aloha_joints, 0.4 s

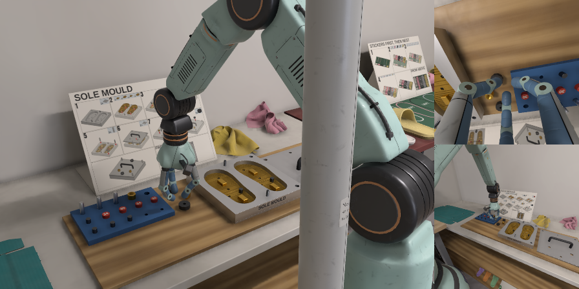R joints -9 34 101 -3 38 -36, 486 80 76, 0 -1 -100, 67 74 -1, 21, tips 0 -19 146, 16 9 146, -16 9 146. Torso joints 280. Base. Camera -297 527 657, 73 -53 -44, -58 -82 3
[-0.162, 0.598, 1.760, -0.051, 0.657, -0.632, 0.15, 0.000, -0.019, 0.146, 0.016, 0.009, 0.146, -0.016, 0.009, 0.146, 0.280, 0.000, 0.000, 0.000]

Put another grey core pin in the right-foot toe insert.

[-0.329, 0.679, 1.611, -0.071, 0.720, -0.613, 0.15, 0.000, -0.019, 0.146, 0.016, 0.009, 0.146, -0.015, 0.009, 0.146, 0.280, 0.000, 0.000, 0.000]
